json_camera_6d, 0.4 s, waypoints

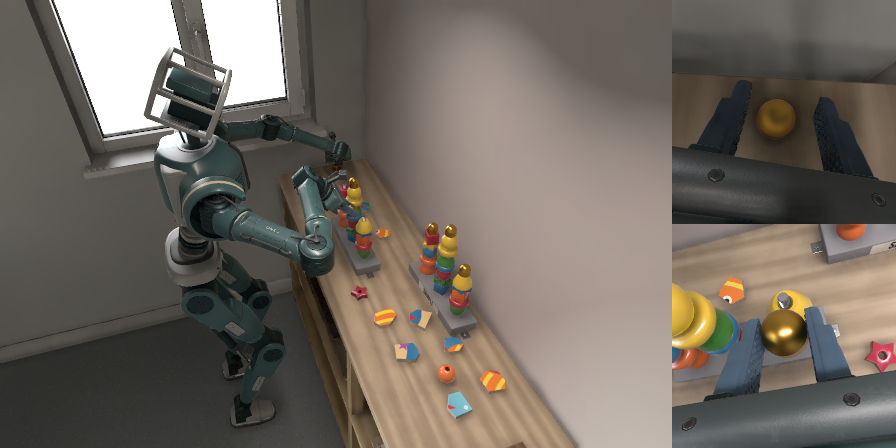R 51 -45 1513, 68 42 60, 30 59 -75, 32. L 0 -290 2133, -8 4 100, 99 -10 9, 49. Base. Camera 1166, -3 -78 -63
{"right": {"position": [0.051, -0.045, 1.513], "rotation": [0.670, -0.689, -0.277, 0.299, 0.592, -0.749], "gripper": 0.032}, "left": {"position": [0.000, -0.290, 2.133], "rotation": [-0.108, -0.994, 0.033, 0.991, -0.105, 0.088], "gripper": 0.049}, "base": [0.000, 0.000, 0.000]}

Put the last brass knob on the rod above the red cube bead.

{"right": {"position": [0.051, -0.045, 1.513], "rotation": [0.670, -0.689, -0.278, 0.299, 0.592, -0.749], "gripper": 0.000}, "left": {"position": [0.001, -0.267, 2.155], "rotation": [-0.108, -0.994, 0.033, 0.991, -0.104, 0.086], "gripper": 0.049}, "base": [0.000, 0.000, 0.000]}
